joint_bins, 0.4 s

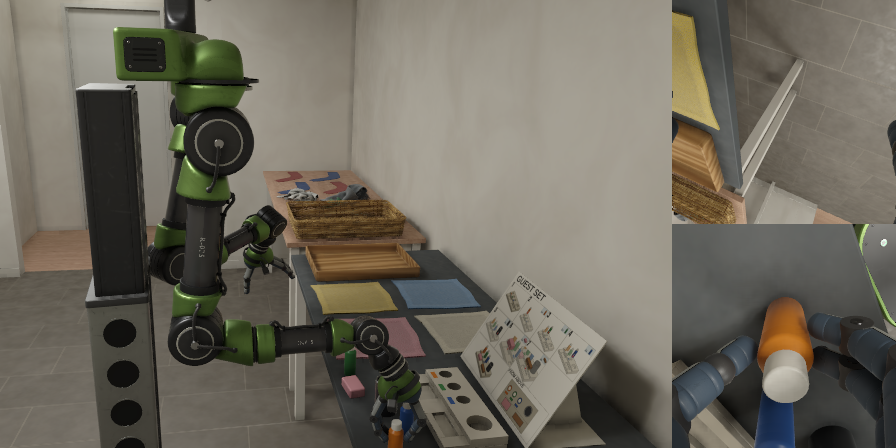R joints 6 -14 105 -18 -55 -152, 431 -283 864, 0 0 -100, -88 48 0, 31, tips 0 -25 145, 12 23 147, -12 23 147. L joints 33 -23 126 -28 -108 -33, 281 427 949, 33 35 -88, -94 6 -33, 126, tips 0 75 145, 12 -74 147, -12 -74 147. Torso joints 748. Base. Camera -13 -1257 1632, 28 92 -28, 96 -28 3

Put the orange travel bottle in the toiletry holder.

128 128 128 128 128 128 22 128 127 128 128 126 128 128 128 127 128 128 128 128 128 128 255 128 128 128 128 128 128 128 128 128 128 128 128 128
